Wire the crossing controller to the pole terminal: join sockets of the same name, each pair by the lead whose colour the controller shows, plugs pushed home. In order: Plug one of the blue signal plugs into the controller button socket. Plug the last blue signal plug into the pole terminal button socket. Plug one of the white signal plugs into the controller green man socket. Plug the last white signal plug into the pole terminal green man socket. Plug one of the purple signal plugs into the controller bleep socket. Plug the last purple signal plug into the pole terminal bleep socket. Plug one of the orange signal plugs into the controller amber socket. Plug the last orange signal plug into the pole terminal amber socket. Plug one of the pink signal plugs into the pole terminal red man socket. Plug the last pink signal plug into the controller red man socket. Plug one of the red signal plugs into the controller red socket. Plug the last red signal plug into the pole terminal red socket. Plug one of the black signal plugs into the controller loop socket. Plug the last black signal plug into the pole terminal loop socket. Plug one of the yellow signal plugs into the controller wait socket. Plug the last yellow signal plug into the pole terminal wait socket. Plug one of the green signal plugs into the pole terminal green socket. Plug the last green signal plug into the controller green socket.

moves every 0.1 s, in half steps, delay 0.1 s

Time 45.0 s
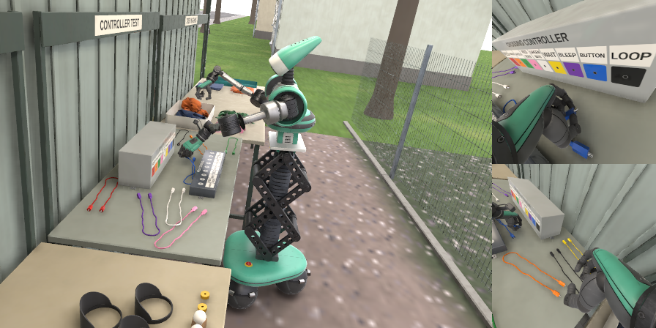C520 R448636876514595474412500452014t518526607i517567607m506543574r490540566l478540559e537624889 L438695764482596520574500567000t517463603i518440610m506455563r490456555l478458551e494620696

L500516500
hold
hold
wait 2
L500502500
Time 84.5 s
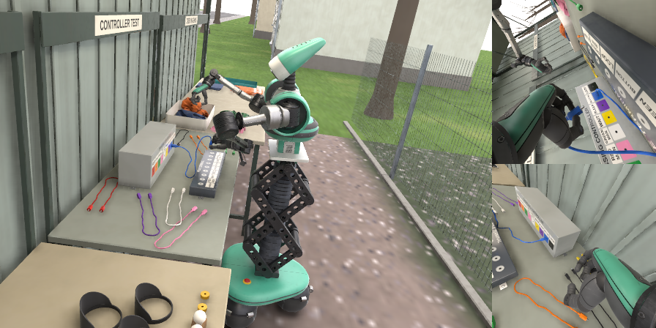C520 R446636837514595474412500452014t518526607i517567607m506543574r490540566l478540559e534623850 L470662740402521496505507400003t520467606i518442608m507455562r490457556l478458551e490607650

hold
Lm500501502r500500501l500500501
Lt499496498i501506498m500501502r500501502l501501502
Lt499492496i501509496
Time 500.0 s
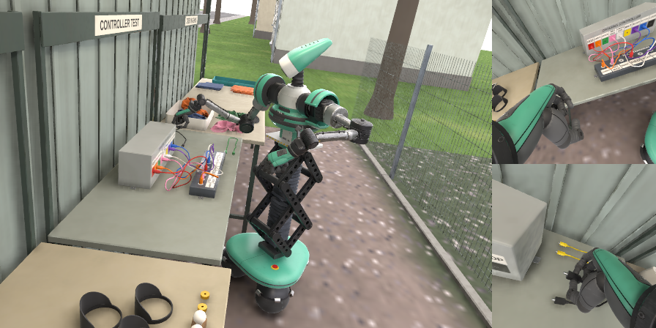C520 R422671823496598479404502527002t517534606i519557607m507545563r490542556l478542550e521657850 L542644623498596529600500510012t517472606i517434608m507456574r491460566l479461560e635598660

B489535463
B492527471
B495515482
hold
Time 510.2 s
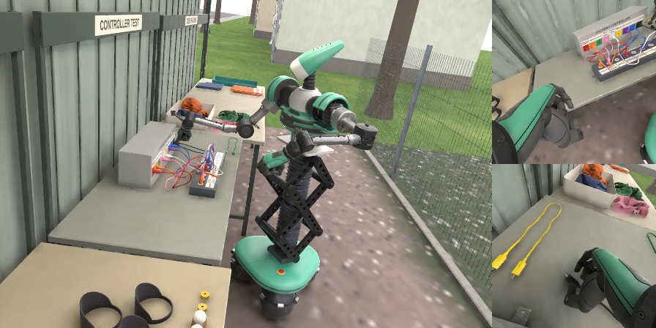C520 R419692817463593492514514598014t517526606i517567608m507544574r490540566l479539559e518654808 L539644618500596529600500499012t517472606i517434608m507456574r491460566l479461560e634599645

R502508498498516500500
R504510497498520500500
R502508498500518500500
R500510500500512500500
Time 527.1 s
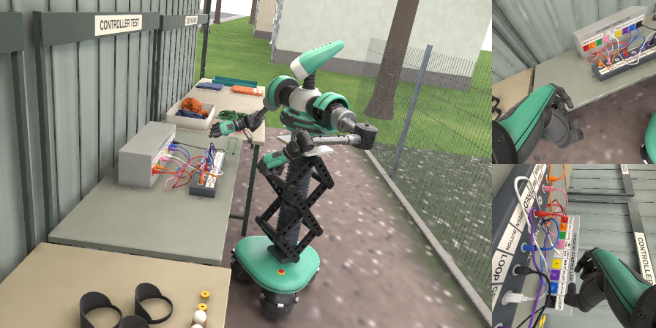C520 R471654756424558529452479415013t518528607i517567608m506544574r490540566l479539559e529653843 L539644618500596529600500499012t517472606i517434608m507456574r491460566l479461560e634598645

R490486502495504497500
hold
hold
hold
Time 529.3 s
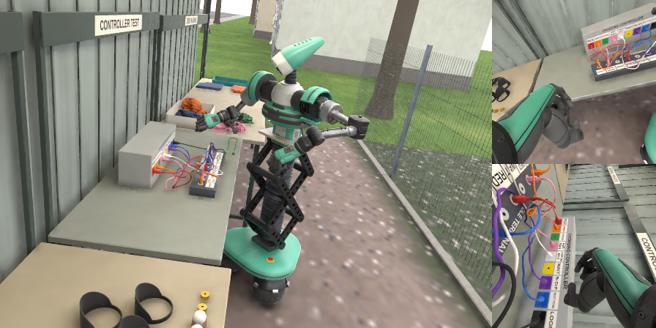C520 R451651756423562513466477409013t518528607i517567608m506544574r490540566l479539559e490653852 L549644636494596529598500521012t517472606i517434608m507456574r491460566l479461560e637599683

hold
hold
hold
R494488506498500498500
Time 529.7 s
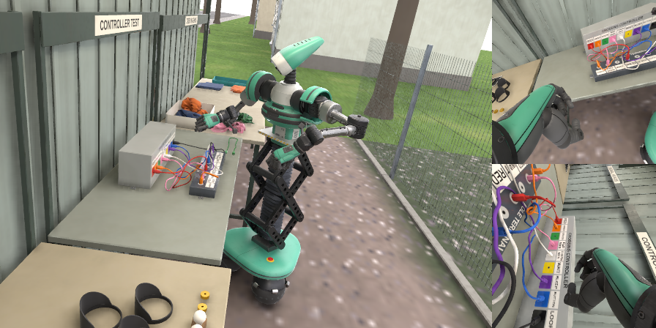C520 R451651756423562513466477409013t518528607i517567608m506544574r490540566l479539559e490653852 L549644636494596529598500521012t517472606i517434608m507456574r491460566l479461560e637599683

R483476513496502496500
R463466526491510485500
R440462539483516473500
R417466556478520465500
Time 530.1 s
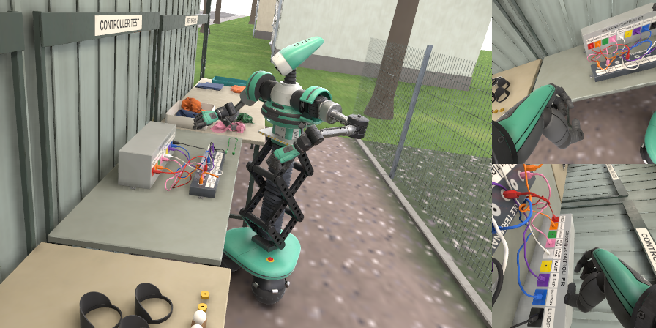C520 R447647759426566513462476411013t518528607i517567608m506544574r490540566l479539559e489652853 L549644637494596529598500521012t517472606i517434608m507456574r491460566l479461560e637599683

R402474569476522465500
R396484577478520467500
R396492579480518471500
R396500579481518473500
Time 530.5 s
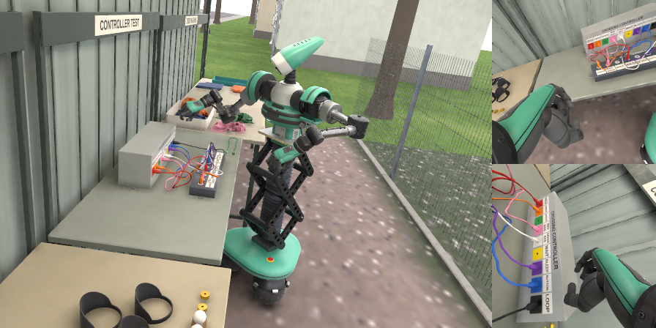C520 R429642772447584510444474421013t518528607i517567608m506544574r490540566l479539559e488648858 L549644637494596529598500521012t517472606i517434608m507456574r491460566l479461560e637599683

R398506579481518473500t500499500i500501500
R398514579483516473500
R400520579483516473500
R402530579481518473500
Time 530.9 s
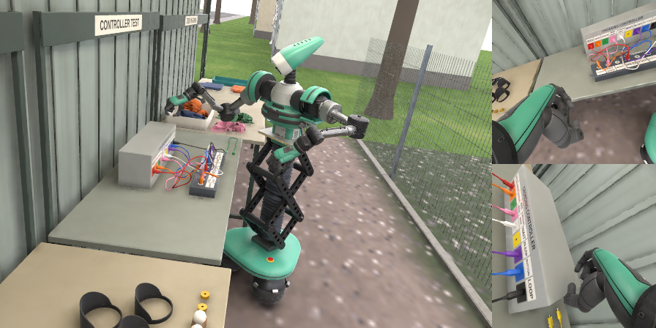C520 R406644790469595502429478434014t518527607i517567608m506544574r490540566l479539559e485645860 L549644636494596529598500521012t517472606i517434608m507456574r491460566l479461560e637599683

R404536579481518473500
R408550577481518473500
R414560576481518473500
R426578570480520471500
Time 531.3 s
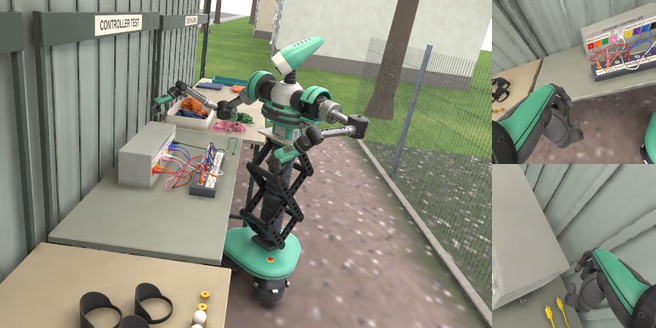C520 R387653806489599491417486446014t518527607i517568608m506544574r490540566l479539559e480642857 L549644637494596529598500521012t517472606i517434608m507456574r491460566l479461560e637599683

R441592563480520469500
R463608550482518471500
R484616535487514477500
R501616518493508488500
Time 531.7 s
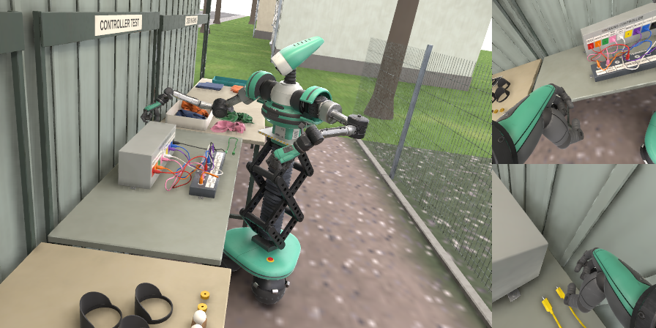C520 R377669816506597478410496457014t518527607i517568608m506544574r490540566l479539559e476639853 L549644637494596529598500521012t517472606i517434608m507456574r491460566l479461560e637599683

R508604508
R508576502
R504546502
R500522500
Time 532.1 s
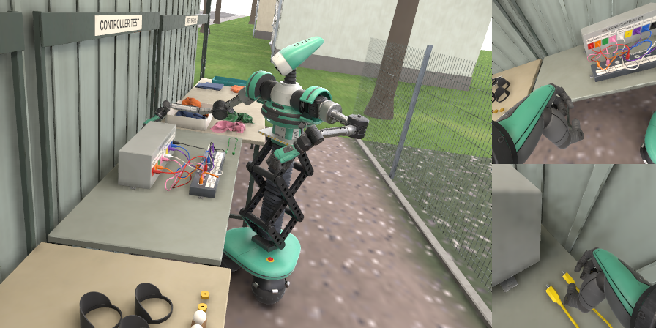C520 R378690819511596474408500461014t518527607i517568608m506544574r490540566l479539559e477642850 L549644637494596529598500521012t517472606i517434608m507456574r491460566l479461560e637599683

hold
hold
hold
hold
R498500496500498500500
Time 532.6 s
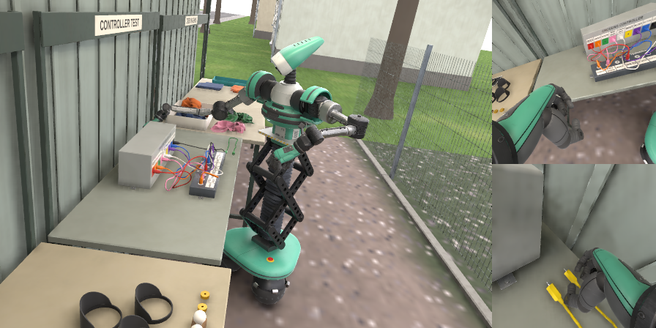C520 R378693819511596474408500461014t518527607i517568608m506544574r490540566l479539559e477642849 L549644637494596529598500521012t517472606i517434608m507456574r491460566l479461560e637599683

R496502494500496500500
R494504492500496500500
R494506494500496500500
R496508494
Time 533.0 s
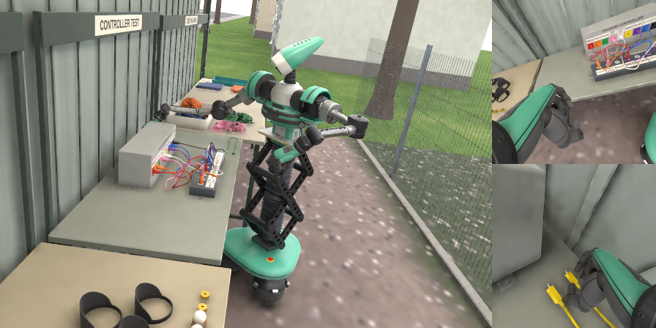C520 R377694818511596475409500458014t518527607i517568608m506544574r490540566l479539559e476641848 L549644637494596529598500521012t517472606i517434608m507456574r491460566l479461560e637599683

R496508496500498502500
R498510498
R500508500
R502510500
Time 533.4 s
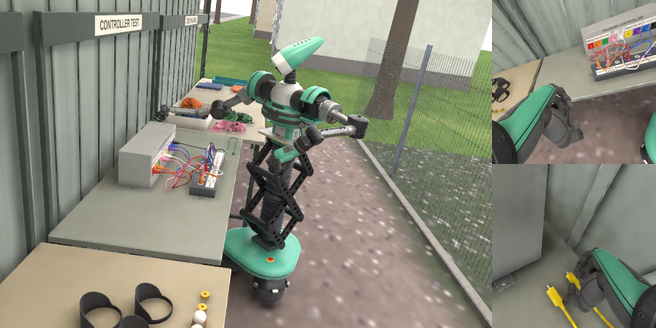C520 R376696817511596475410499457014t518527607i517568608m506544574r490540566l479539559e475641846 L549644637494596529598500521012t517472606i517434608m507456574r491460566l479461560e637599683

R500510500
R500510500
R500510500
R500512500
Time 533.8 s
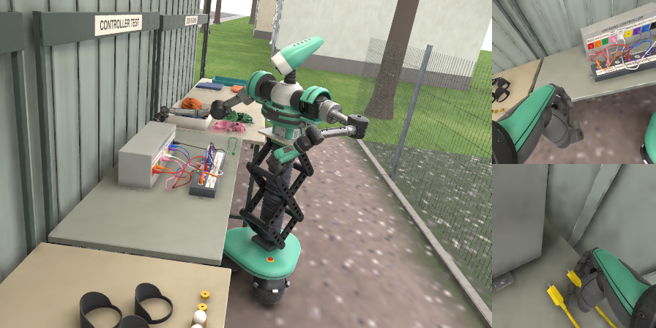C520 R376698817511596475410499457014t518527607i517568608m506544574r490540566l479539559e474641846 L549644637494596529598500521012t517472606i517434608m507456574r491460566l479461560e637599683

R500510500
R500510500
R500500500
Rt499499500
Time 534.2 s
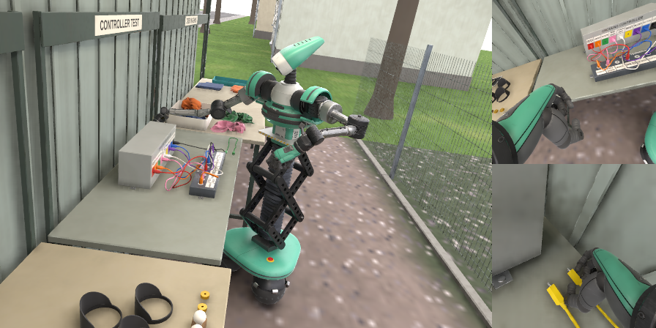C520 R376699817511596475410499457014t518527606i517568608m506544574r490540566l479539559e474640845 L549644637494596529598500521012t517472606i517434608m507456574r491460566l479461560e637599683

Rt499499500
hold
hold
hold
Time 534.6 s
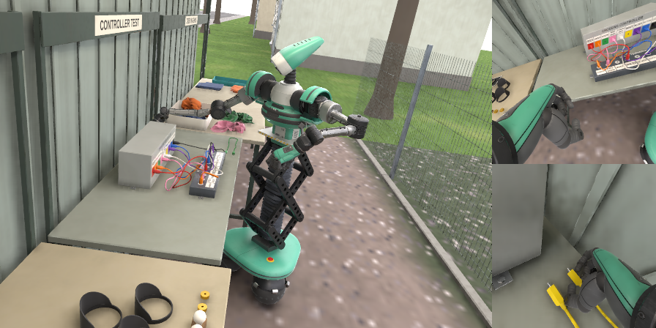C520 R376699817511596475410499457015t517526606i517568608m506544574r490540566l479539559e474640845 L549644637494596529598500521012t517472606i517434608m507456574r491460566l479461560e637599683

Rt500503500i500497500
Rt500505500i500495500
hold
Ri500495500
Rt500501500i500497500
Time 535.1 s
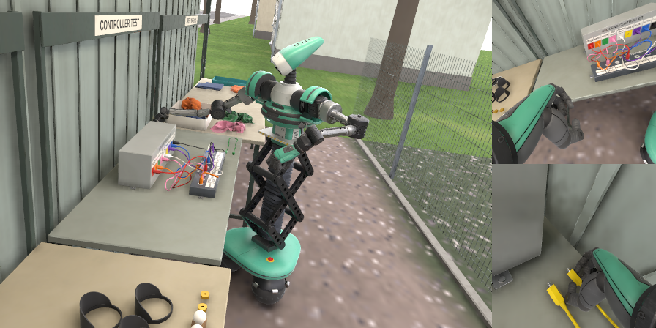C520 R376699817511596475410499457009t517530606i518564608m506544574r490540566l479539559e474640845 L549644637494596529598500521012t517472606i517434608m507456574r491460566l479461560e637599683

Rt501506497i502491496m500500499r500500499l500501499
Rt502516491i504483489m500500497r500500497l500500498
Rt503523486i505478484l501500497
Rt503522488i504483489m500500497r500500497l501500497
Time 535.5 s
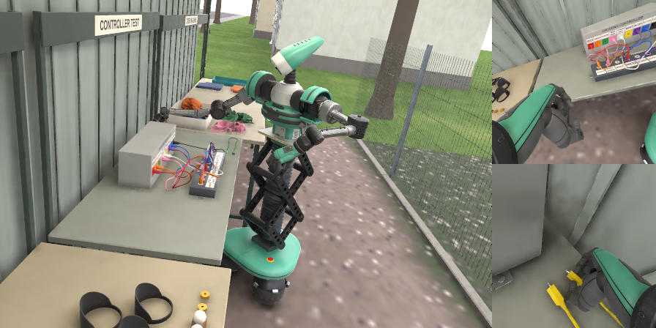C520 R376699817511596475410499457004t517532605i519558606m506544572r490540565l479539558e474640845 L549644637494596529598500521012t517472606i517434608m507456574r491460566l479461560e637599683

Rt503520490i504484491m500500497r500500497
Rt502516493i503486494m500500497r500500497l500500498
Rt502511495i502489495m500500497r500500497l500500498
R502500500t501508496i502490496m500500497r500500497l500500498
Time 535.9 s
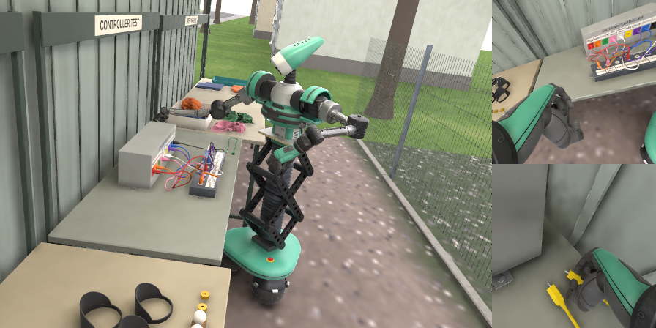C520 R376699817511596475410499457002t517535605i518559607m506544568r490540561l479539555e474640845 L549644637494596529598500521012t517472606i517434608m507456574r491460566l479461560e637599683

Ri502490495m500500497l500501498
Rt502509495m500500497r500501497l500501498
hold
Rm500501498l500501499
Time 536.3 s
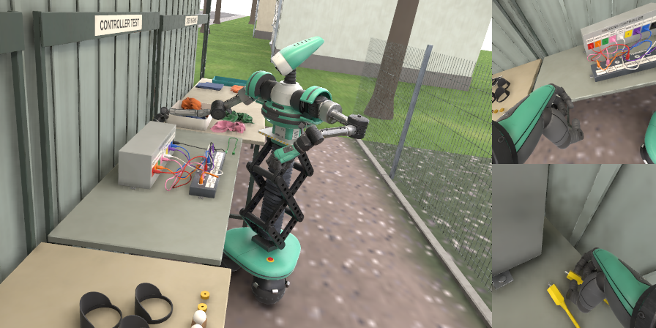C520 R376699817511596475410499457002t517534606i519559607m506544565r490540558l479540553e474641845 L549644637494596529598500521012t517472606i517434608m507456574r491460566l479461560e637599683

Rr499501499l500501499
hold
hold
Rr500502499l500501500
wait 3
R502490498
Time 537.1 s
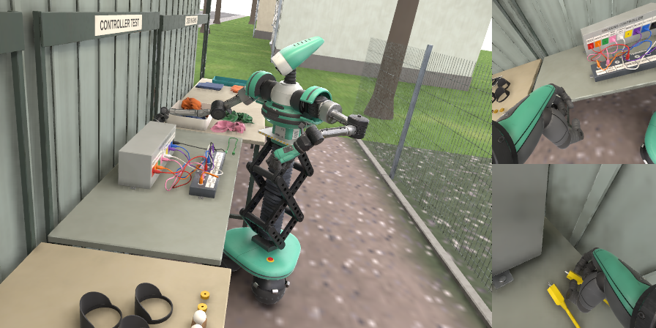C520 R376699817511596475410499457003t518534606i518559607m506545563r490543556l478542551e474641845 L549644637494596529598500521012t517472606i517434608m507456574r491460566l479461560e637599683

R502476498
R506450502500502500500
R516428505500508500500
R538416508500518500500t501511495i502490495
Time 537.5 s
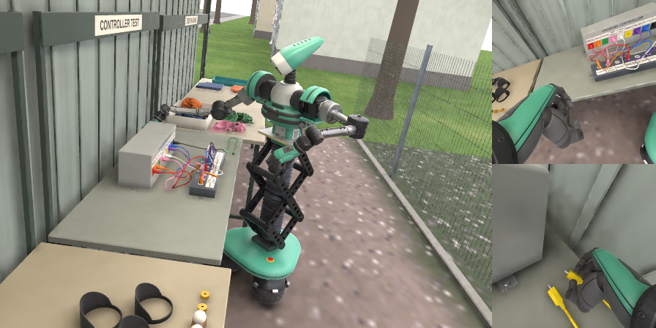C520 R377692817511596475409499458003t518534605i518558607m506545563r490543556l478542551e476642848 L549644636494596529598500521012t517472606i517434608m507456574r491460566l479461560e637599683

R556410509500524500500t501513493i502487493
R566406509500528498500t501516491i503485491
R568406510500530498500t502518489i500483489
R567408512498530498500t505520488i498482487
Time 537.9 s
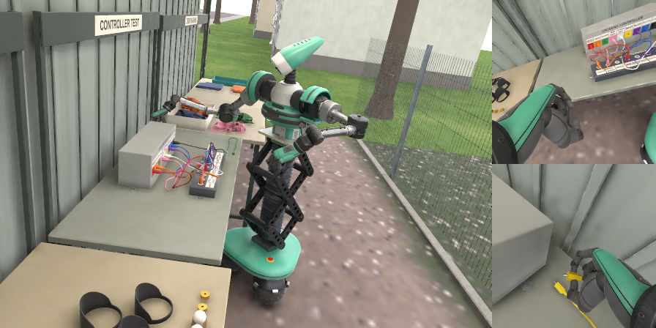C520 R389674819506596474403499475001t516535605i523558607m506545563r490543556l478542551e487647859 L549644637494596529598500521012t517472606i517434608m507456574r491460566l479461560e637599683

R565410511498528498500t506521486i502479485
R559418511500526498500
R550430509500522498500t505521487
R534450506500516498500i504479486
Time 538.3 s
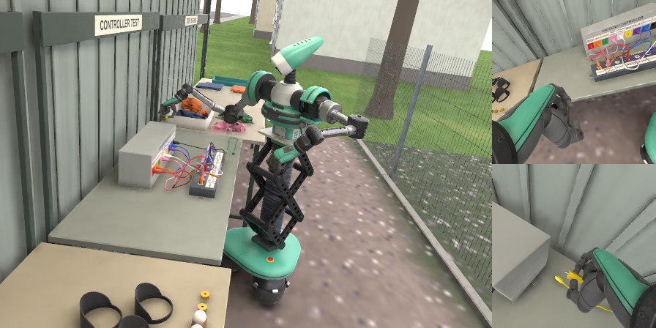C520 R402656821501596473400499495001t518536604i519558607m506545563r490543556l478542551e495650865 L549644637494596529598500521012t517472606i517434608m507456574r491460566l479461560e637599683

R522468503500510498500
hold
Rt503518489i504482488m500500499l500500499
Rt502514493i503486492m500501498r500501498
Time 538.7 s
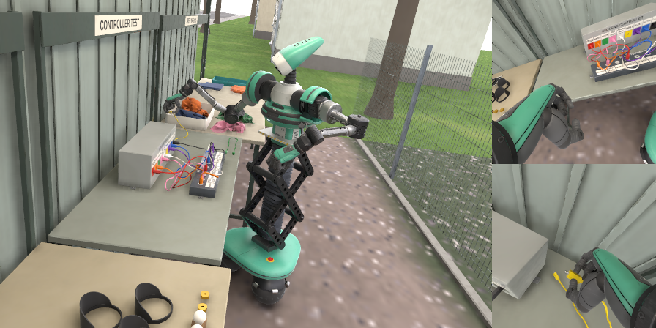C520 R406651822500596473400500502001t518535605i519558607m506545563r490543556l478542551e496650865 L549644637494596529598500521012t517472606i517434608m507456574r491460566l479461560e637599683

R500498500t502509495i502490494
Rt502508496i502491495r500500499
Rt501508495m500500501r500500501
B502504498
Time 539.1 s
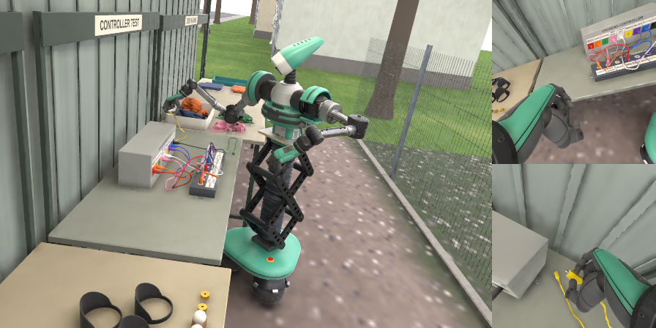C520 R406650822500596473400500501003t519535605i519559607m506546561r490544555l478542550e495650865 L549644637494596529598500521012t517472606i517434608m507456574r491460566l479461560e637599683

B505511494
B509519489
B512526484
B515534481
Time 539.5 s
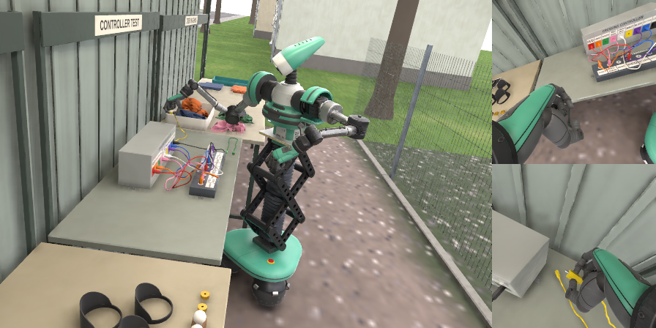C520 R408651821500596472400500503003t519535605i519559607m506546562r490544555l478542550e498650862 L547643632495596528598500518012t517472606i517434608m507456574r491460566l479461560e636599678

B518540477
B522546474
B524551470
B526555467
